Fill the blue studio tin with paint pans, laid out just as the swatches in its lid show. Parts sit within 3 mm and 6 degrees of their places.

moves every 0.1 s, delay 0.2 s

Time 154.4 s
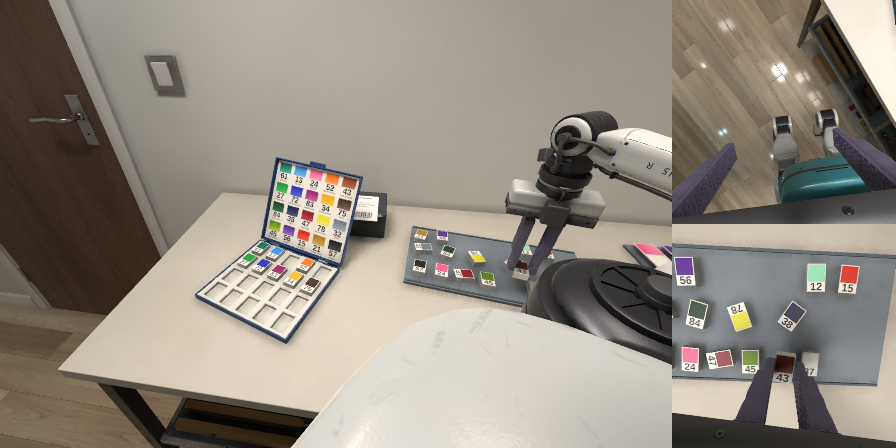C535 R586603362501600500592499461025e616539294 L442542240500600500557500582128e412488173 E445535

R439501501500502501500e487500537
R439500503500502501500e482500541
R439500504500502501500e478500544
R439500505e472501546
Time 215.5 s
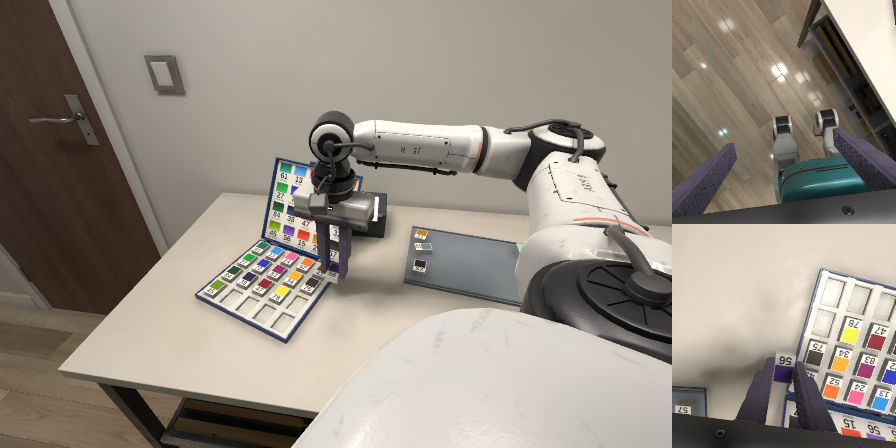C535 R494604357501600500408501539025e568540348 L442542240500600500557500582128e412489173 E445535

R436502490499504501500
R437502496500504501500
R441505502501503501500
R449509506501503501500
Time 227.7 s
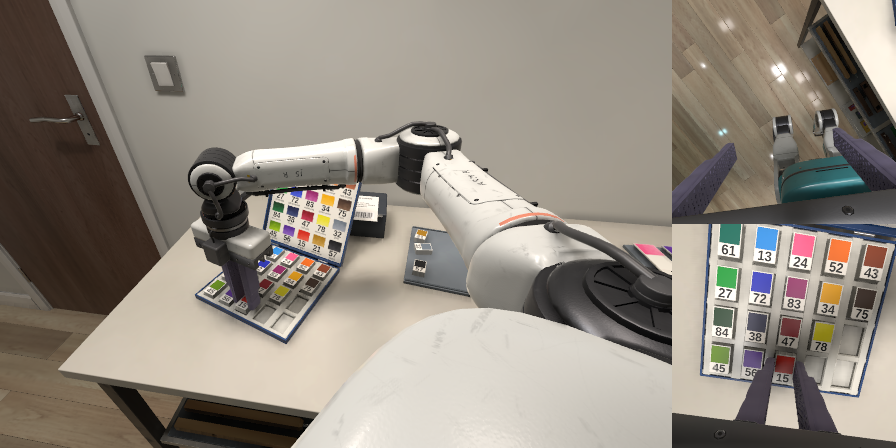C535 R459614350500600500588500453025e534543353 L442542240500600500557500582128e412489173 E445535

hold
hold
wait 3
R501493500
R503486501
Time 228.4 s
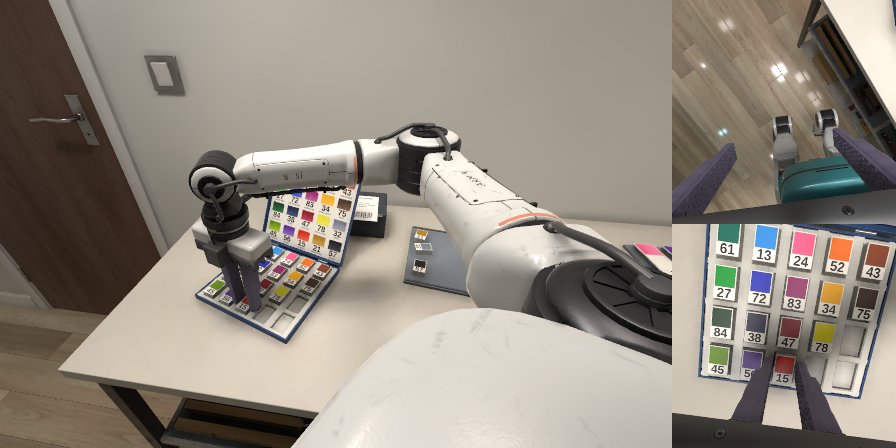C535 R459615350500600500589500453030e534543353 L442542240500600500557500582128e412489173 E445535

R512479504
R524475508500500500510
R539479513
R552487515
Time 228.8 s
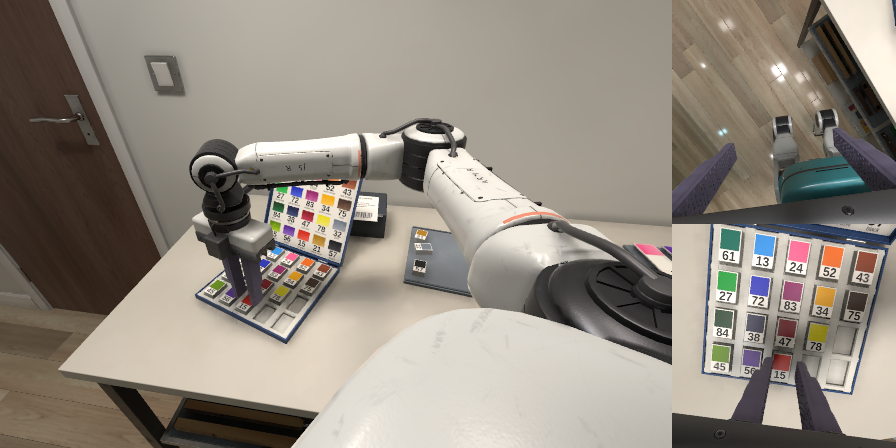C535 R463608351500600500589500453030e540540354 L442542240500600500557500582128e412489173 E445535

R558494515
R560498515
R561500515500499499500
R561500515
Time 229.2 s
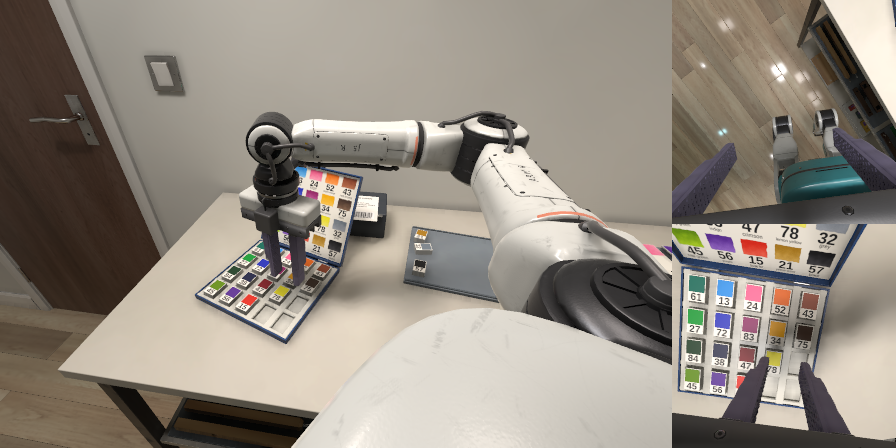C535 R485603357499600500588501453040e563539350 L442542240500600500557500582128e412489173 E445535

R560500517
R559500519
R557501522
R556501526e530502476
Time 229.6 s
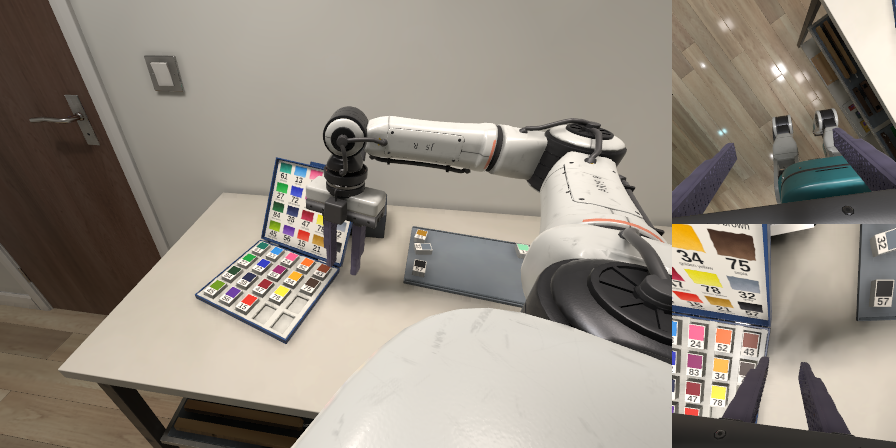C535 R512603364499600500589501454040e585539339 L442542240500600500557500582128e412489173 E445535

R553500531500499499500e522504481
R550500536e513502488
R546500542e506499495
R541502546e498499503
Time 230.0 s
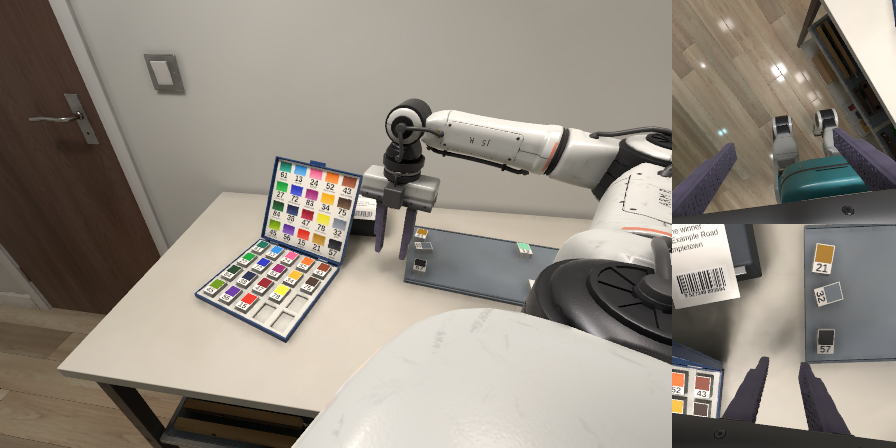C535 R536602377500600500589500455040e595539330 L442541240500600500557500582128e413488173 E445535

R532506546e490499510
R524509542e486500514
R515509531e487500512
R507508519e491500508
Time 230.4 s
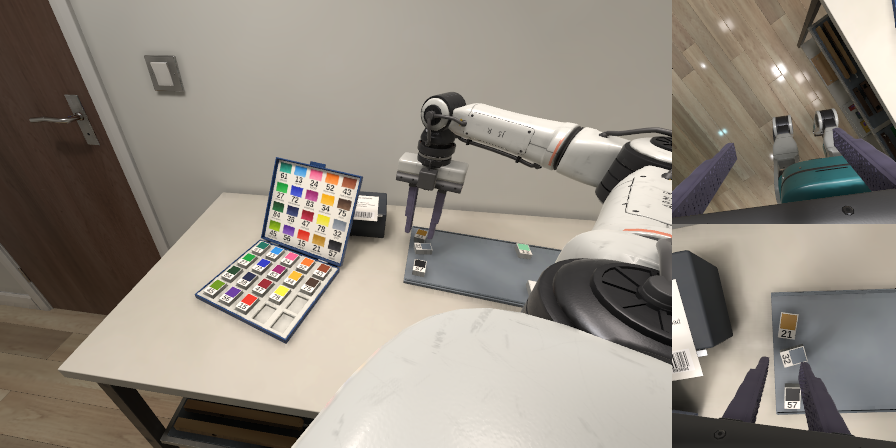C535 R552604396500600499589500455040e592539334 L442542240500600500557500582128e412489173 E445535

R502505509e496500504
R500502504501499500500e499501501
hold
hold
